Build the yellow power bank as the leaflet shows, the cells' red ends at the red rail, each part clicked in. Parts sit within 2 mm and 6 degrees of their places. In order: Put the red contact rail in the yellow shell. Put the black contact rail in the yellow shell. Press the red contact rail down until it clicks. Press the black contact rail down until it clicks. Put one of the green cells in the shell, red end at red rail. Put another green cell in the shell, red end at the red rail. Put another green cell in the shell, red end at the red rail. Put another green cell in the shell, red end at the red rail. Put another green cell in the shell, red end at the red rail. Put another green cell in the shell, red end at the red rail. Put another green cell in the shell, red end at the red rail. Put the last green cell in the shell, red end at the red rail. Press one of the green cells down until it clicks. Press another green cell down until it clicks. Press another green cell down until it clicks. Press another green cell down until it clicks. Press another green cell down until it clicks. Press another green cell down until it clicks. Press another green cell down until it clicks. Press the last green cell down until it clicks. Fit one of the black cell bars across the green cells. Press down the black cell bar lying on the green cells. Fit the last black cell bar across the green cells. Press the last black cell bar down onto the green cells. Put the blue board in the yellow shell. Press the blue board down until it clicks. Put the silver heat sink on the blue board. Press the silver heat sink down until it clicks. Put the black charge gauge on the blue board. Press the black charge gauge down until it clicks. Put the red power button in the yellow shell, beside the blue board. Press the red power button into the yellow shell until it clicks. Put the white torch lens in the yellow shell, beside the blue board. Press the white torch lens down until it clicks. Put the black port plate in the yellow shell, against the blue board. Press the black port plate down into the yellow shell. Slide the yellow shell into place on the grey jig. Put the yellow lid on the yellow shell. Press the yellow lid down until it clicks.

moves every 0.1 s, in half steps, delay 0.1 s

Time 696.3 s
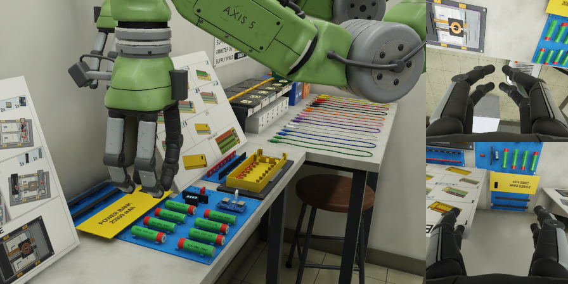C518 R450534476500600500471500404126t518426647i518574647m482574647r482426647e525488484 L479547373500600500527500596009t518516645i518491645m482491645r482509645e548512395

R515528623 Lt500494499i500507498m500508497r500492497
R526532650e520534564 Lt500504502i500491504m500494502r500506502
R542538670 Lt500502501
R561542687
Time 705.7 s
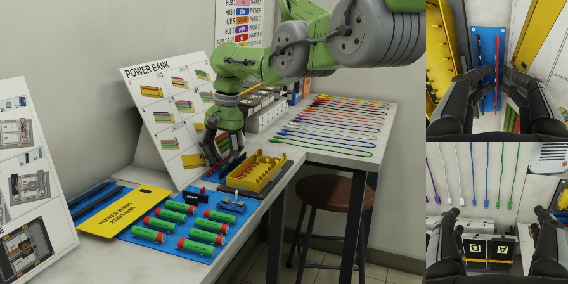C518 R551563586500600500470500405126t518426647i518574647m482574647r482425646e578511515 L501594516493600503408493539008t518512646i518488647m482488646r482510646e537515446

Lt500499500i500502500m500501500r500501501
R502498499 Lt500496500i500505500m500504500r500497501
Lt500496500i500505500
Lt500496500i500501499m500504500r500496500
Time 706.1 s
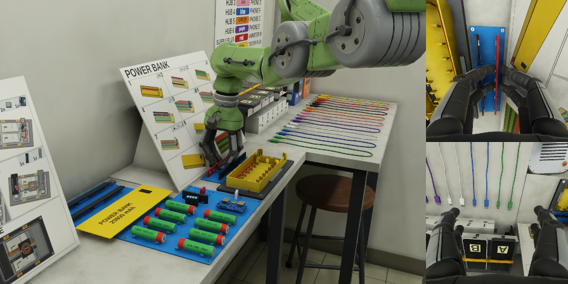C518 R551563586500600500470500405126t518426647i518574647m482574647r482425646e578511515 L501594517493600503408492539004t518510646i518490647m482490646r482508646e537515446

Lt500496500i500500499m500499500r500501500
Lt500498499i500506498m500503498r500496498
Lt500495497i500513495m500510495r500490495
Lt500491495i500519492m500517492r500484492
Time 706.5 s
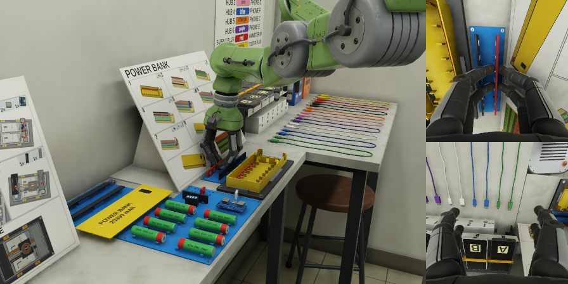C518 R551563586500600500470500405126t518426647i518574647m482574647r482425646e578511515 L501594517493600503408493539002t518508646i518490647m482490646r482508646e536515446

Lt500490495r500484492
hold
L499496498
L501490497
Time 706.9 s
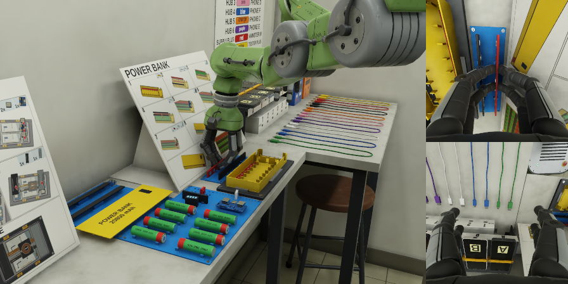C518 R551563586500600500470500405126t518426647i518574647m482574647r482425646e578511515 L501594516493600503408493539000t518507646i518492646m482492645r482507646e536515446

L502478496
L504466492
L514462478
L527466462499500498500
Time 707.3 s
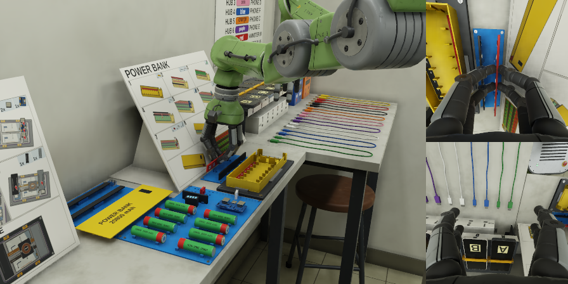C518 R551563587500600500470500405126t518426647i518574647m482574647r482425646e578511515 L502589516493600503408492539000t518507646i518492646m482492646r482507646e537514444

L535478452e522500458
Re498520504 L536490451498500497500e513494477
L529498461e517502469
L518504473e511512478
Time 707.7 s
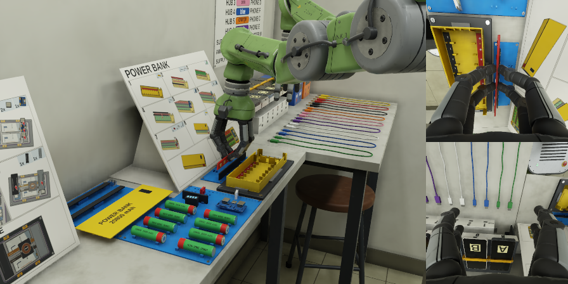C518 R551562586500600500470500405126t518426647i518574647m482574647r482425646e578512515 L508585507494600503408494539000t518507646i518492646m482492646r482507646e542514435

L508500487e506504491
Le500500500
hold
hold
hold
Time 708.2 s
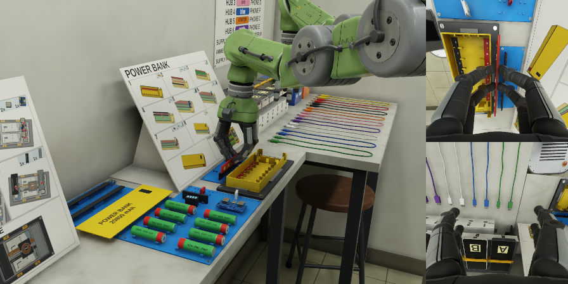C518 R551563586500600500470500405126t518426647i518574647m482574647r482425646e578513515 L510585504495600502408495539000t518507646i518492646m482492646r482507646e543516432

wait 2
L509500496498498501500
L517500493
L522498490497498499500
L519500489
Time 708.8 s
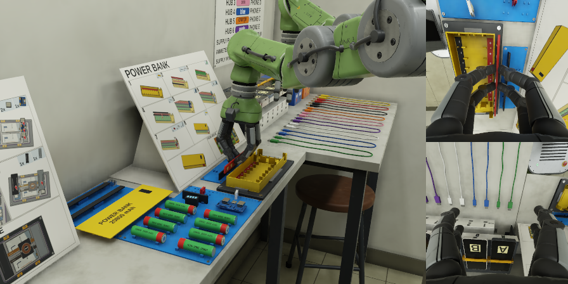C518 R551563586500600500470500405126t518426647i518574647m482574647r482425646e578513515 L512586503494600501408495539000t518507646i518492646m482492646r482507646e544516431

L513504494
L505508497
L502510496
L501510497
